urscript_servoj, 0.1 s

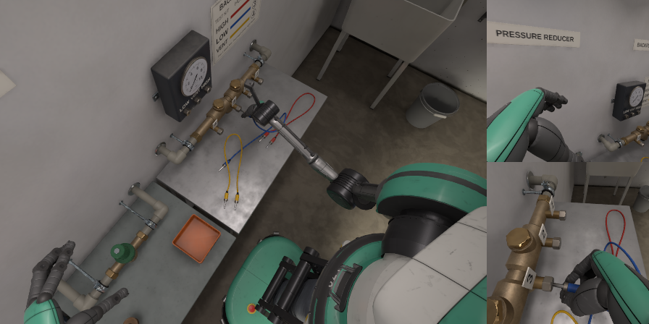R joints 15 13 6 90 -11 -81 107, 535 -399 124, 56 18 -81, -16 -93 -32, 0, tips 14 42 123, 16 54 124, 7 45 63, -10 42 57, -22 41 51. L joints 14 54 13 121 89 -59 26, 457 223 489, 21 -73 -65, -91 9 -40, 96, tips 15 12 123, 21 -106 124, 4 -106 125, -13 -107 122, -28 -104 102. Torso joints 408. Base. Camera 273 119 990, 17 -37 -91, -83 -55 7
servoj([0.2547, 0.2266, 0.1129, 1.5787, -0.1914, -1.4160, 1.8709]) # right
rq_move(255) # right
set_thumb([0.014, 0.042, 0.123]) # right
set_index([0.016, 0.054, 0.124]) # right
set_middle([0.007, 0.045, 0.063]) # right
set_ring([-0.010, 0.042, 0.057]) # right
set_little([-0.022, 0.041, 0.051]) # right
servoj([0.2514, 0.9355, 0.2349, 2.1124, 1.5570, -1.0364, 0.4519]) # left
rq_move(0) # left
set_thumb([0.015, 0.012, 0.123]) # left
set_index([0.021, -0.106, 0.124]) # left
set_middle([0.004, -0.106, 0.125]) # left
set_ring([-0.013, -0.107, 0.122]) # left
set_little([-0.028, -0.104, 0.102]) # left
set_torso([0.408])
set_base([0.000, 0.000, 0.0000])

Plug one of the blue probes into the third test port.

servoj([0.2684, 0.2261, 0.1096, 1.5586, -0.1945, -1.4030, 1.8739]) # right
set_thumb([0.018, 0.061, 0.115]) # right
set_index([0.021, 0.033, 0.114]) # right
set_ring([-0.010, 0.043, 0.056]) # right
set_little([-0.021, 0.042, 0.051]) # right
servoj([0.2550, 0.9355, 0.2297, 2.1078, 1.5569, -1.0354, 0.4498]) # left
set_base([0.000, 0.000, 0.0002])
